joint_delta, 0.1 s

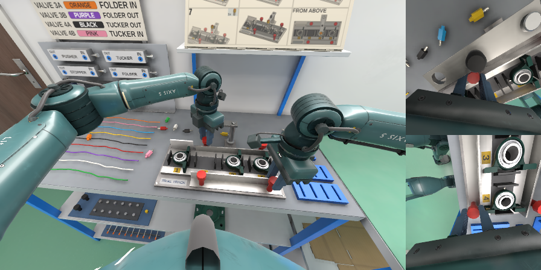R joints 89 58 -84 134 -87 94 163, 324 -194 66, 0 0 -100, 100 5 0, 26. L joints 92 9 -89 77 -89 92 -163, 490 -12 66, 0 0 -100, -78 -62 0, 26. Torso joints 328. Base. Head 0 41. Camera 114 0 414, 75 0 -66, 0 -100 0

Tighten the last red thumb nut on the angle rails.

R501501501502497500501514 L501501501503501501502515 B500500500
